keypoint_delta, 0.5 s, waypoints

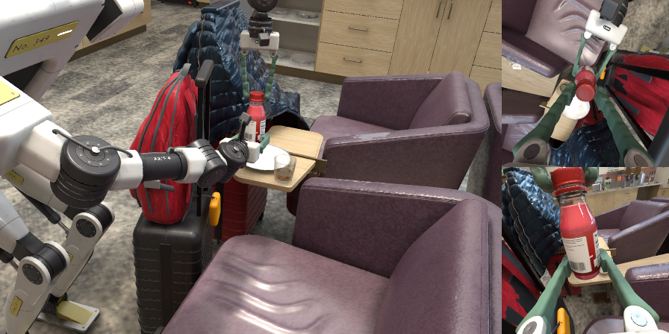R 49 594 1214, 31 18 94, 95 -5 -30, 50. L 47 463 1228, 2 99 -11, -100 3 9, 39. Camera 1361, 3 49 87, 100 -6 0

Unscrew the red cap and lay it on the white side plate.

R500499500507500498490500504 L501500500527494457472505542
